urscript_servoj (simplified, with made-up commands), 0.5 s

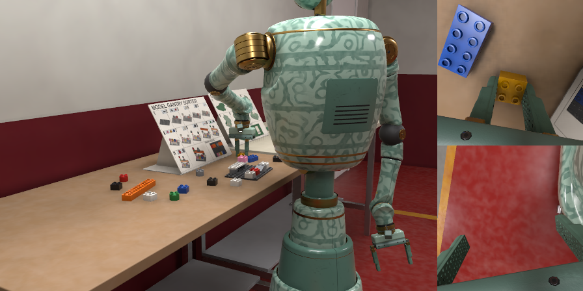R joints 7 21 -107 38 -152 28 -95, -33 -310 538, -26 -14 -96, 30 93 -21, 110. L joints 73 10 -103 55 104 -78 31, 520 86 878, -1 0 -100, 65 76 0, 30. Torso joints 441. Base. Camera -1332 807 1301, 93 -31 -19, -31 -95 -1
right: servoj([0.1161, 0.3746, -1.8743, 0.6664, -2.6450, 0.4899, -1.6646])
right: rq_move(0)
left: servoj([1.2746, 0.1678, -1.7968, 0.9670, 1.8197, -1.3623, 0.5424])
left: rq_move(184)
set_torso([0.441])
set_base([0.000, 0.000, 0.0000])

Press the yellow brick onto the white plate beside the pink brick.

left: servoj([1.3278, 0.2056, -1.7887, 1.0587, 1.8497, -1.4167, 0.6031])
left: rq_move(213)
